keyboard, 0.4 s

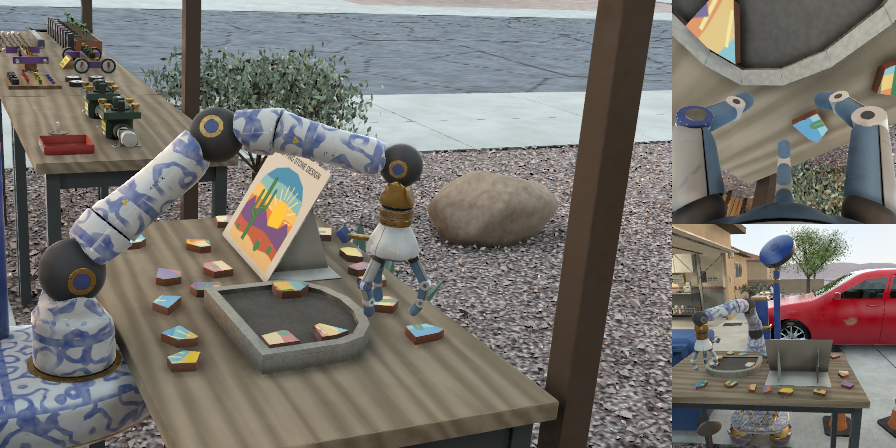R 127 631 1562, -2 100 -2, 69 3 73, 78, tips 0 -47 146, 41 24 147, -41 23 146. Base. Camera 709, 2 30 95, 100 -6 0

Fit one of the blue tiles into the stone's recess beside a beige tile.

> d42 w20 e10 l1
